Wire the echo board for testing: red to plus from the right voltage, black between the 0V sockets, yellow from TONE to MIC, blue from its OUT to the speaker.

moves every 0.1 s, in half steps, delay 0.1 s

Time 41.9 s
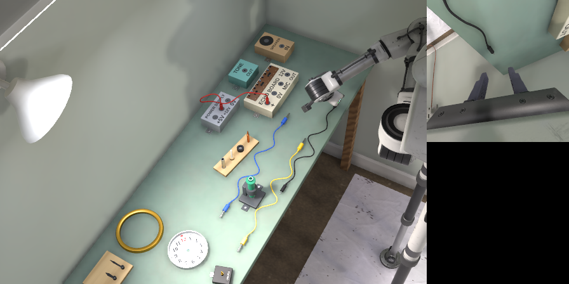C554 R573895582536573558422489562045e630811567

R504532502499484481500
R501522502501490487500
R500512500501494494500
hold
hold
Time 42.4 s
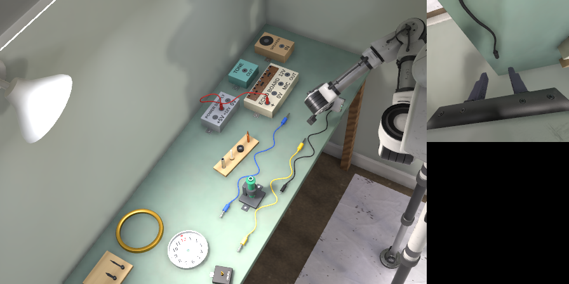C554 R574901583538569562415500552045e625813569

hold
hold
R502510506500500500482
R506524513
R511544522
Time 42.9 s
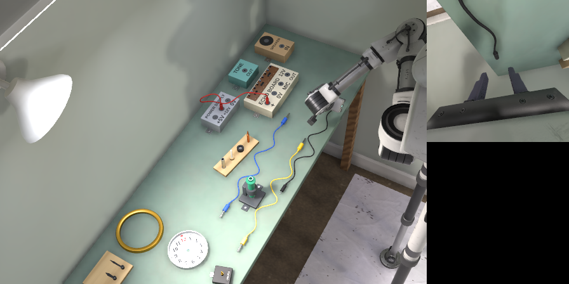C554 R574903584538569562415500552037e626815570

R513556525
R511556522
R506548513
R503534508
R500524503
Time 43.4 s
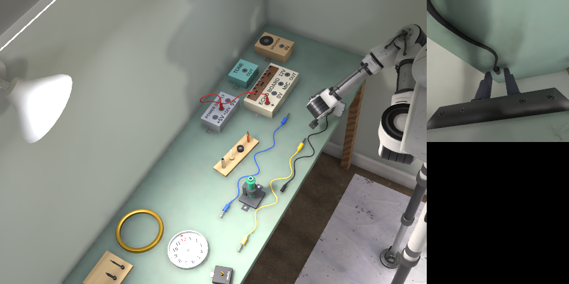C554 R577915588538569562415500552027e626822571

hold
hold
R498510501497500502473
R500506503
R500504503
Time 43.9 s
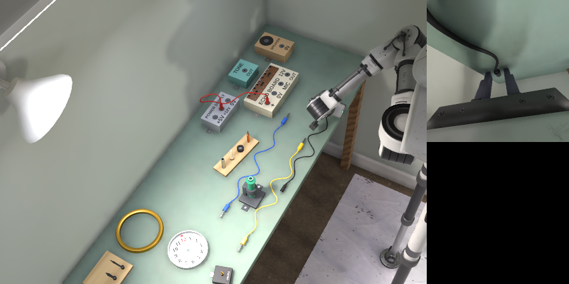C554 R577915588538569562415500552022e626822571

hold
hold
hold
R500490500500500500500
R498474501498500501500
R494448502495500506500e523454484
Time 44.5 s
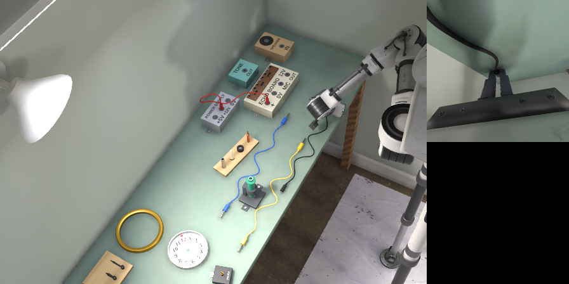C554 R577914588538569562415500552010e626821571

R484434502489502515500e537444476
R471438504484502529500
R460452506481504543500
R456466507481506550500
R453472506484510553500
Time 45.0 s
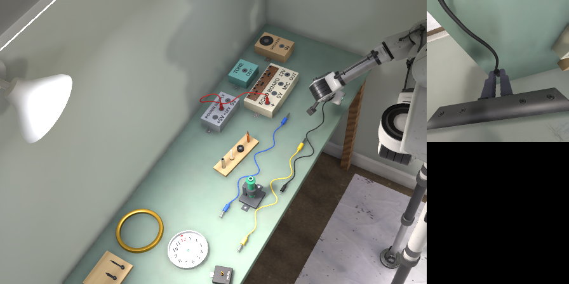C554 R570901589522583552418487555010e641813564

R453478506484512553500
R453480509485516552500
R454484508485518552500
R453486506487522551500
R454490508486524549500e532556487
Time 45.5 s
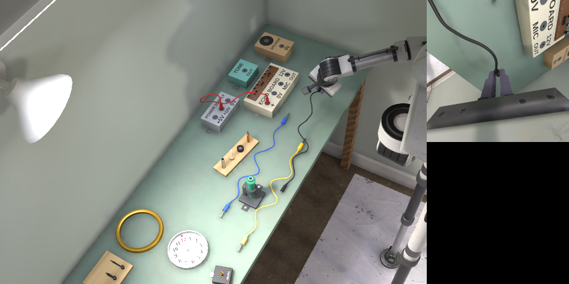C554 R558895591488591540438462568010e654824558

R453490509485526548500e525554490
R454494508484528546500
R453494506484530546500
R454496508484532543500
R454498508483534542500
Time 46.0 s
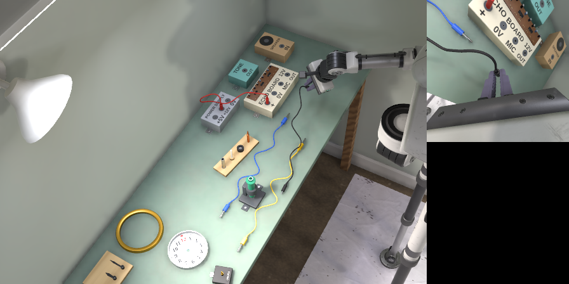C554 R546893593461586534475455585010e659840557

R453498509481536538500
R453498509479538537500
R453498509480540534500
R454500508479542532500
R453500506478542531500
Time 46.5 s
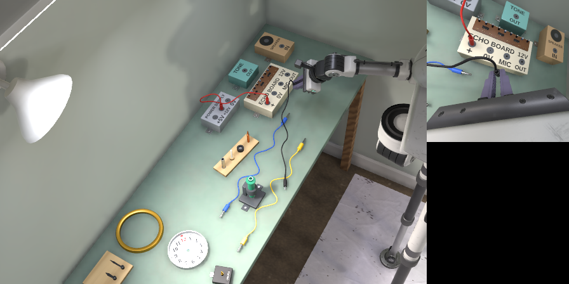C554 R534893595446577535517469593010e654857558

R453500509478542528500
R453498509479544525500e452544515
R454498508479542522500
R460500506482538516500
R467500506485532510500
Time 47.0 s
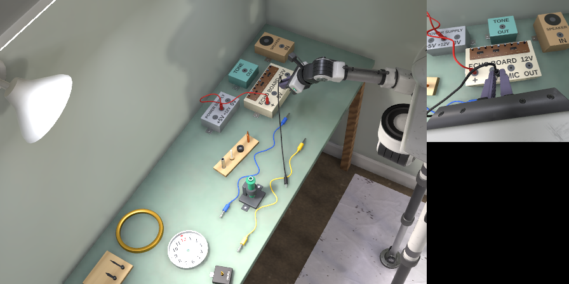C554 R523893597444572541554494584010e642868561

R476500505492524506500
R484498502498516504500
R491498501
hold
R500500500
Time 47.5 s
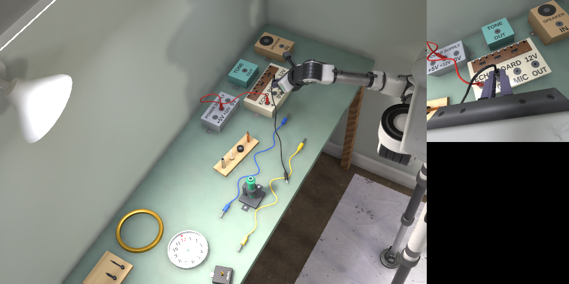C554 R518892597448572546567500574010e636870563

hold
hold
hold
hold
hold
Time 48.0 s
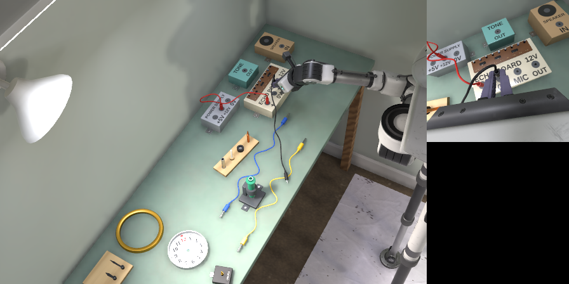C554 R518892597448572546567500575010e637870563

hold
R500502500
R499508498
R499514498
R499520498
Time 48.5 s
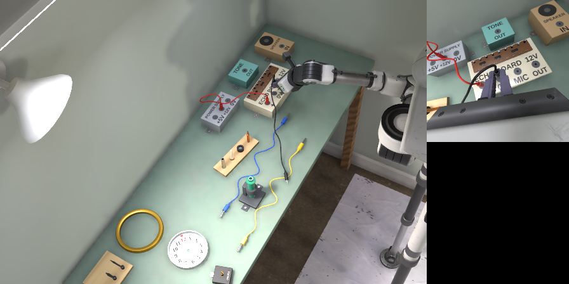C554 R518893597448572546567500575010e637871562

R499524498
R499524498
R499520498
R500516500
R500514500
